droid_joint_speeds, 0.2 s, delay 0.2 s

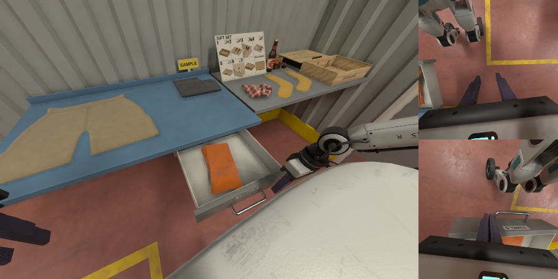R joints 43 115 -86 135 -89 40 -158, 207 -382 771, 9 25 -96, 12 96 26, 2. L joints 97 60 -83 125 100 -99 65, 359 239 948, 0 0 -100, 1 100 0, 45. Torso joints 311. Base. Head -32 46. Camera 139 -42 1282, 59 -37 -72, -52 -85 0

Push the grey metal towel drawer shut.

[0.02, -0.13, 0.09, -0.09, -0.09, 0.00, 0.15, 1.00, 0.00, -0.01, 0.00, -0.01, 0.00, 0.00, 0.00, 0.65, 0.000, 0.000, 0.000, 0.00, 0.00, 0.00]
